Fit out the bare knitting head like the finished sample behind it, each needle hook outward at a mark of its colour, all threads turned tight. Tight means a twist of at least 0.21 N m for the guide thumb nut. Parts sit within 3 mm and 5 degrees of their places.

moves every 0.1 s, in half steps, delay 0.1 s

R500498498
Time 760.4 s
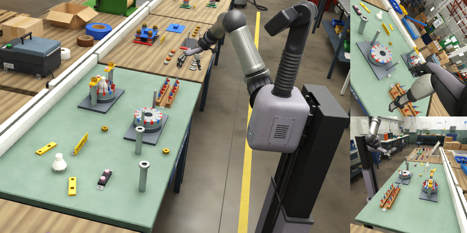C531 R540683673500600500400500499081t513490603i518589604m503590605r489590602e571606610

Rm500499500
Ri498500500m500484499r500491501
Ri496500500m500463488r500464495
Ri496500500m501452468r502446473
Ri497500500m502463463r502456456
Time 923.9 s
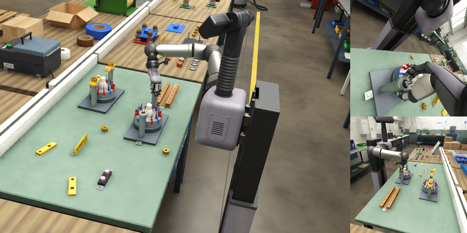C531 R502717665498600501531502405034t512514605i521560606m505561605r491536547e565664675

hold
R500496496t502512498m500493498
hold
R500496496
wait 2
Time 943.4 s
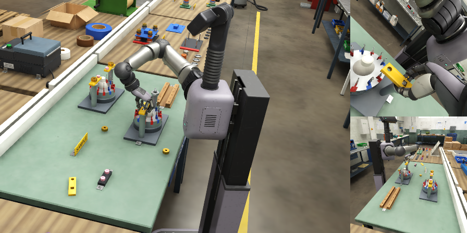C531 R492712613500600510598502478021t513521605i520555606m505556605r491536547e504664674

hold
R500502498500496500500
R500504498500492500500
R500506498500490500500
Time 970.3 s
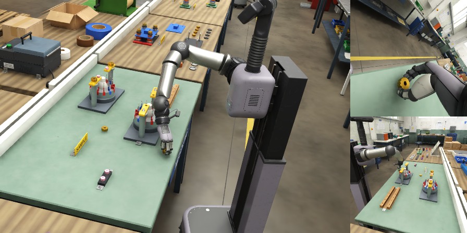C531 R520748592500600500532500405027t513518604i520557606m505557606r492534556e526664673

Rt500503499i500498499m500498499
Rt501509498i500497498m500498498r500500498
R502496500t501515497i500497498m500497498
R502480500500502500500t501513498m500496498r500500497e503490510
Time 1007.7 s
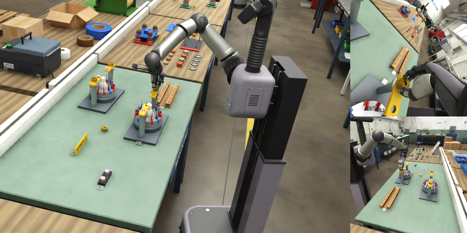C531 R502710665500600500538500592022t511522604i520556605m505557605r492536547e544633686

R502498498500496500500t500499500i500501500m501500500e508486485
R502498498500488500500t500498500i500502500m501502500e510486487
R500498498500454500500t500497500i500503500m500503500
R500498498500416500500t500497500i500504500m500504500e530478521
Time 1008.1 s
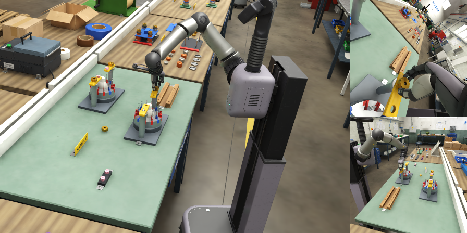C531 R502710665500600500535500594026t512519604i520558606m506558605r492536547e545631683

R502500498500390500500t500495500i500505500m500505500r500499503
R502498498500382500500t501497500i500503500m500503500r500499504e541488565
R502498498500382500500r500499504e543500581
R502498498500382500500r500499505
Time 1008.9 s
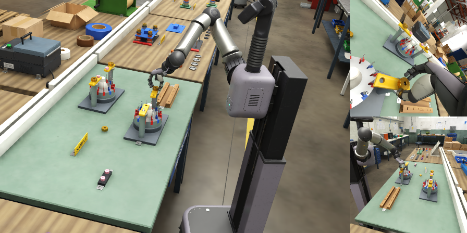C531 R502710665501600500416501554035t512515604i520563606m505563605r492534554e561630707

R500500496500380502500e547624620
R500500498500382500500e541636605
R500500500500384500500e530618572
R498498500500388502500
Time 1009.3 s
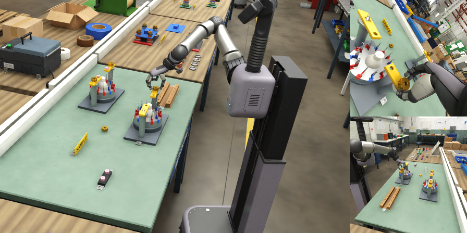C531 R502710665501600500402501481035t512515604i520563606m505563605r492534556e570648728

R500498498500390502500
R500498498502390502500
R498498498500388502500
R498498498500384502500
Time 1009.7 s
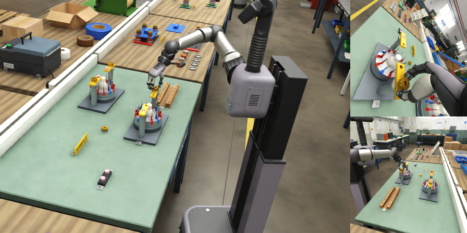C531 R502710665501600500437501422035t512515604i520563606m505563605r492534556e571659732

R500498496498380502500e433498466
R500498496498378500500
R500498496498378500500
R500498496500380500500
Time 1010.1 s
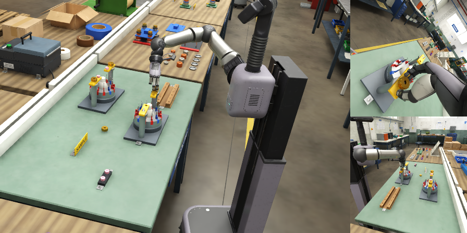C531 R502710666500600501506501400035t512515604i520563606m505563605r492534556e560658727

R502498496500380502500
R502500496500380500500
R502500496500380500500
R502498498500380500500e447500434
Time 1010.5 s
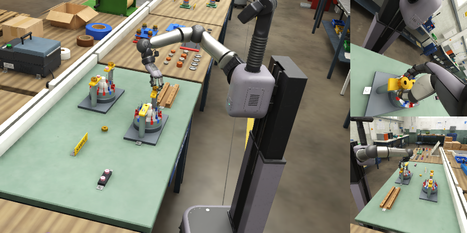C531 R502710665500600500573500432035t512515604i520563606m505563605r492534556e546656714

R502498498500406500500
R502498498500448500500
hold
hold
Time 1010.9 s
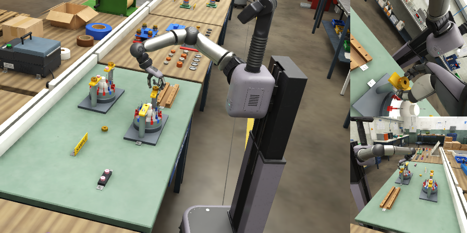C531 R502710665500600500599500485035t512515604i520563606m505563605r492534556e539656705

hold
hold
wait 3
R504498498
hold
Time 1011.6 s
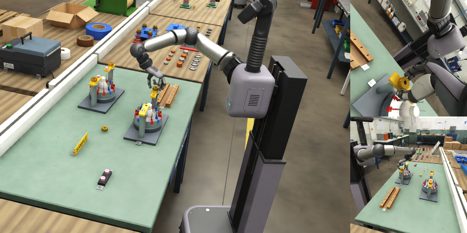C531 R502710665500600500599500486035t512515604i520563606m505563605r492534556e539656705

hold
hold
Rt500505501i500494500m500495500
hold
Rt500505500i500494500m500495500
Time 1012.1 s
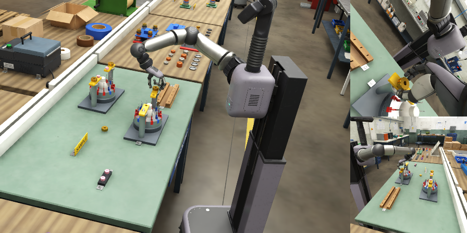C531 R502710665500600500599500486034t512516604i520562606m505562605r492534556e539655705

R500498498500504500500t500506500i500494500m500494500
R500498498500510500500t500501500i500499500m500495500
R502500498500524500500t500502499i500498499m500499499
R502500498500554500500t501513497i499493498m500495498r500500499
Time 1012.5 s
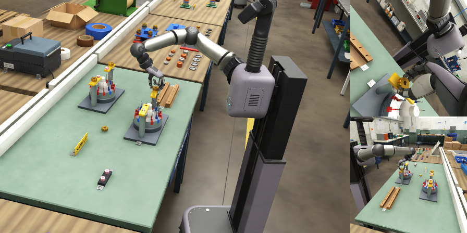C531 R502710665500600500599500484025t512519605i520557606m505557606r492534556e539656705

R500500500500586500500t503523492i498488496m499490495r500500497
R500498500500606500500t504530489i498485495m499487494
R502498498500614500500t504528489
R502498498500614500500i498484495m500486495r500500498e567512570
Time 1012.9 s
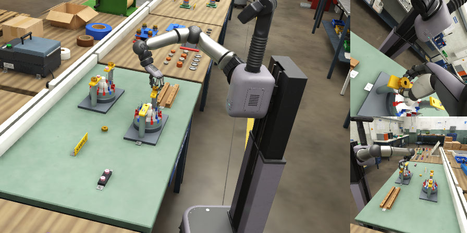C531 R502710665500600500581500442022t512522604i520556605m505557605r492534553e544656712

R502498498500614500500i497485495r500500498
R502498498500614500500t505527490r500500498
R502498498500614500500
R502498498500614500500m499486494r500500498
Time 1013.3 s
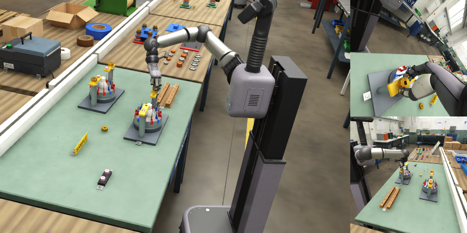C531 R502710665500600501522501402022t511522604i520556605m506557605r492534551e557657724

R502498498498608502500
R500498498498574502500
Rr500501498
R500498498500510500500
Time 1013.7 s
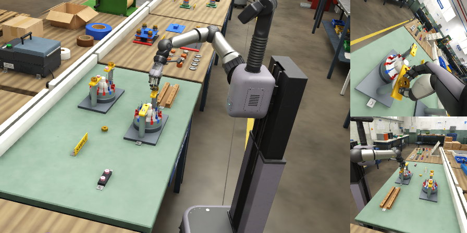C531 R502710665500600500459500409022t510522604i520556605m505557605r492534549e568659731

Rt508527490
hold
Rt507521493i498488497m500489496r500501499
Rt502507499i499496499m500496499r500501500
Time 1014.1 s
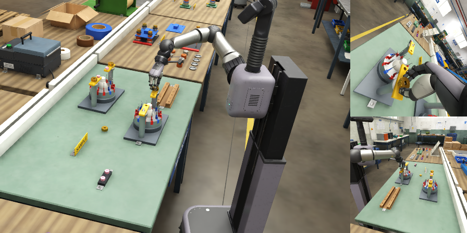C531 R502710665500600500455500411022t510522604i520556605m505557605r492535548e569659732

Rt500499500i500501500m500501500r500500501
R500498498502498500500t500498500i500502500m500502500r500499501
R500498498502494500500t500497500i500503500m500503500
R500498498500484500500t500496500i500504500m500504500
R500498498500478500500t502495500i499506500m500505500r500499503
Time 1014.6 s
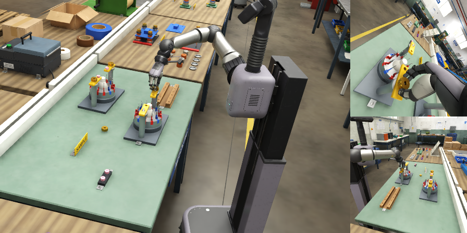C531 R502710665500600500457500410027t509519604i521558606m505560606r492535548e569659731

R500500498500482500500t502497500i499504500m500502500r500499505
R500500498500490500500t503499500
R502500498r500500504
Rr500500503
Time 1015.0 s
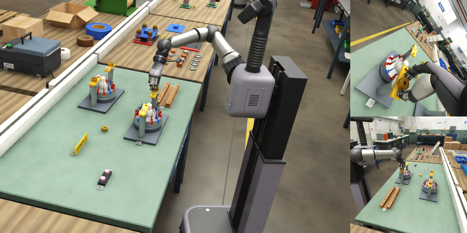C531 R502710665500600500466500406035t511515604i520563606m505563606r492534552e567659731

hold
Rt500504500i500495500m500495500
Rt500505500i500494500m500494500
Rm500494500
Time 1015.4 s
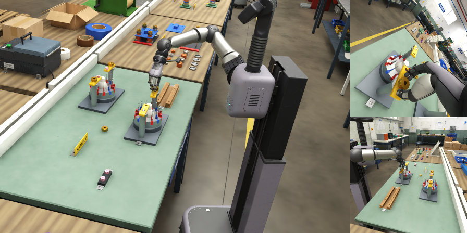C531 R502710665500600500467500406031t512517604i520561606m505561606r492534555e567659731

Rt500504500i500494500m500494500
Rt500499500i500494500m500499499
Rt501510498i500494499m500494498r500500499
Rt502522493i499490496m500489495r500500498
Rt503531488i498486494m499485493
Rt502523492i498490496m499489495r500500497
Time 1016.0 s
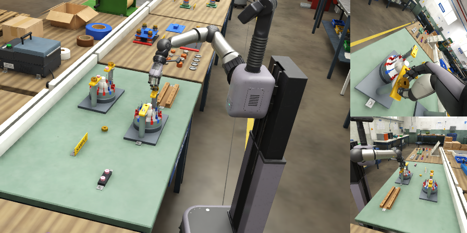C531 R502710665500600500467500406023t513520604i520556606m505557605r492534554e567659731

Rt502520494i498490497m500490496
R500498498500502500500r500500498
R500498498500510500500r500500498
R500498498500520500500e509508507
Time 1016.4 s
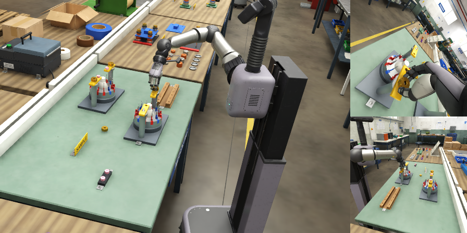C531 R502710665500600500467500406023t512521604i520556605m505557605r492534552e567659731

R500498498500538500500r500500498
R500498498500552500500
R502498498500562500500t503520493m499489496r500501498
R500498498500564500500
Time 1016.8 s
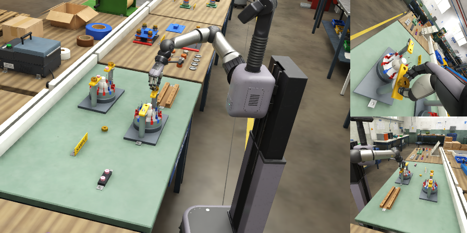C531 R502710665500600500448500415023t512521604i520556605m506557605r492534549e570659732

R500498498500566500500e512498503
R500498500500566500500e506502503
R500498500500566500500r500501499
R500498502500566500500
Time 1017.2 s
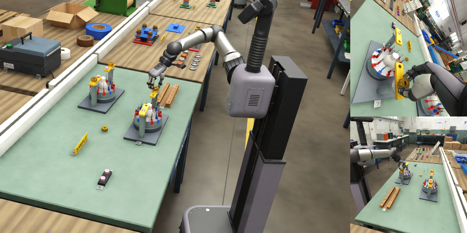C531 R502710665500600500418500442023t512522604i520557605m505557605r492535548e572659733

R500498502500566500500t503521493i498488496
R500498502500564500500t503523492m500487495
R500498504500558500500t504526491i498486496m500486495
R502498504500550500500t504528489i498485495m499485494e480470478
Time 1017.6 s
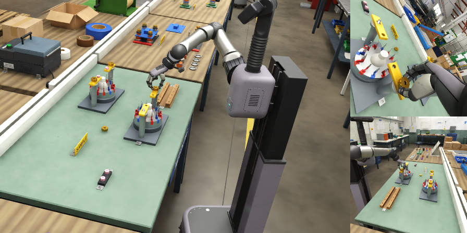C531 R502710665500600500402500479023t512522604i520557605m505557605r492536547e570653730

R502498504500546500500
R502498504500544500500t505528489
R502498504500544500500
R502498504502542500500
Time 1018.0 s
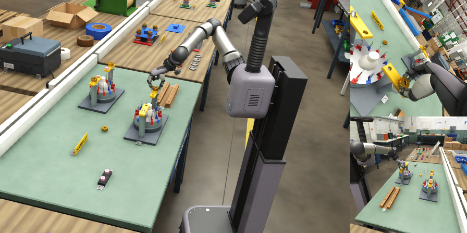C531 R502710665500600500400500505022t511522604i522556605m505556605r492536547e566647726

R504498504502542500500
R504498504500540498500
R504498504500530498500t509528489i496485495
hold
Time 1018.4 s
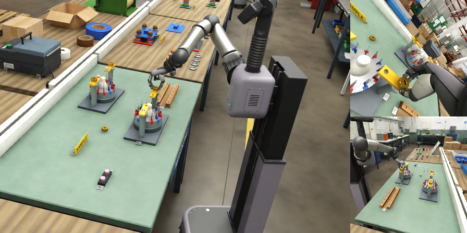C531 R502710665499600500405499530021t509522604i522556605m505556605r492536547e562642720

hold
hold
R504498502500512498500t511528489
R504498502500524498500e485494486
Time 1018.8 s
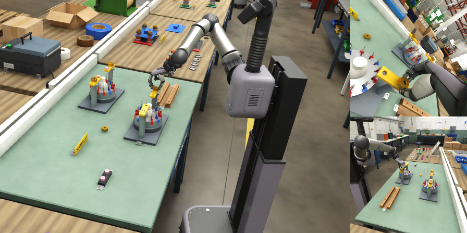C531 R502710666499600500408499539021t509522604i521556605m504555605r492536547e561641718

R504498500500530498500
R504498500500530500500t511528488i496484494m500488494
R504498500500522500500
hold
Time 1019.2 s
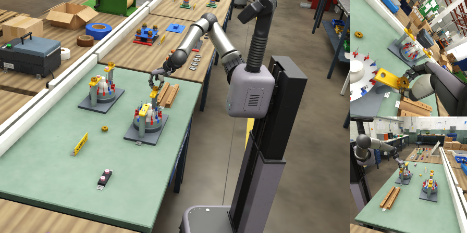C531 R502710666499600500415500552021t510522604i522556605m504555605r492536547e559639715

hold
Rt512528488i496483494
hold
R504498502500504498500
R504498502500512498500
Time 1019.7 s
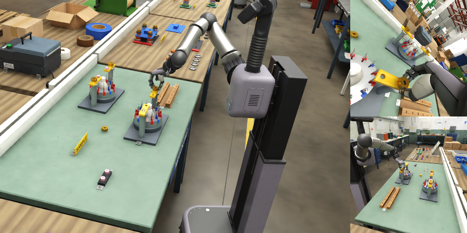C531 R502710666499600500417499556021t510522604i522556605m505555605r492536547e558638714

R504498500500522498500t513529488
R504498500500530498500
R504498500500532498500
hold
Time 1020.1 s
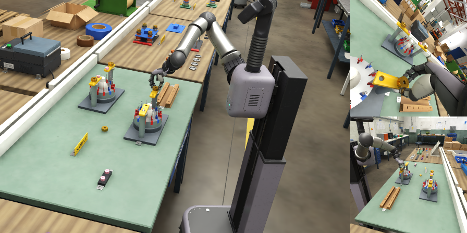C531 R503710666500600500424500566020t510522604i521556605m505554604r492536547e557637711

R502498496500512500500t514529487i496482493m500491496
hold
hold
hold
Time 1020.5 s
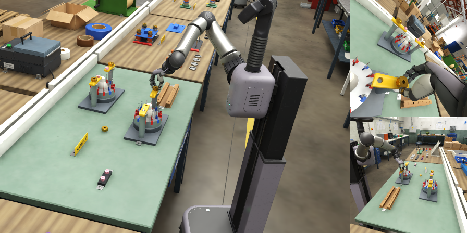C531 R503710666499600500429500571020t511523604i521557605m505553604r492536547e555636709

R500498496500512498500
R500498496500522498500
R500498496500530500500
R499498494500530500500i497480493m500494498
R497498494500522500500
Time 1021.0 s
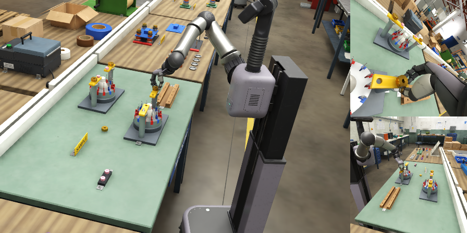C531 R503710666500600500435500576018t511524603i520557605m505551603r492536547e554635707

Re492504495
hold
hold
Rt514526488m500497500
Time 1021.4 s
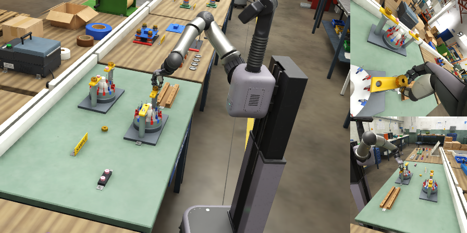C531 R504710666500600500444500583016t511525603i518557605m505549603r492536547e552635705

Rt511520492i499485495m500499500
Rt504507498i500495499
Rt500499500i500501500m500501499
Rt500498500i500502500m500502500
Rt501497500i500503500m500504500
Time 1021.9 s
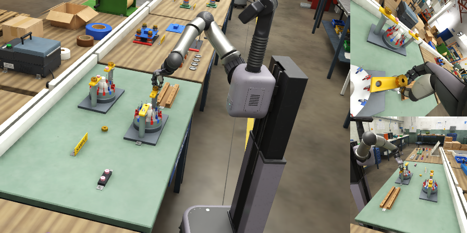C531 R504710666500600500444500583018t510523603i518559605m504550603r492536547e552635705

Rt501496500i500504500m500505500
Rt502492501i501507500m501512501r500499504
Rt502491501i501505500m501514502r500498505
Rt502495501i501501500m501513502r500498505
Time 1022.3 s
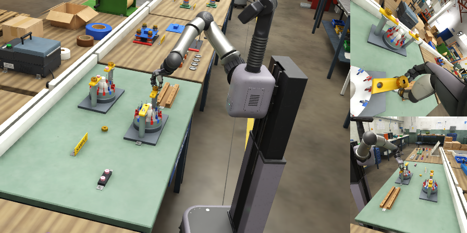C531 R503710666500600500444500583031t511518604i519565605m505558604r492535549e552635705

Ri501498500m500504501r500499505
hold
Rm500497500
hold
